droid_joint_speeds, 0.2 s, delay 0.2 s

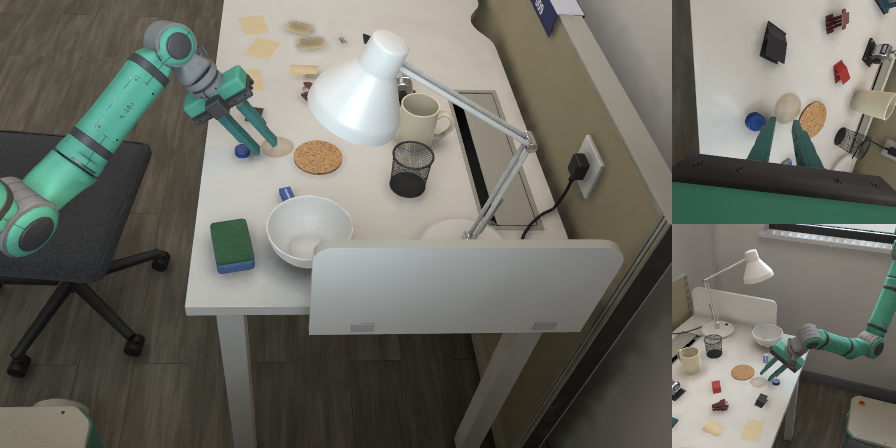R joints -72 23 21 98 -34 -94 -49, 523 458 30, 57 0 -82, 82 0 57, 30. Camera 571 -532 895, 8 66 -74, 100 -5 6

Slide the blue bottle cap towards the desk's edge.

[-0.15, -0.13, -0.09, 0.19, -0.03, -0.16, 0.15, 0.76]
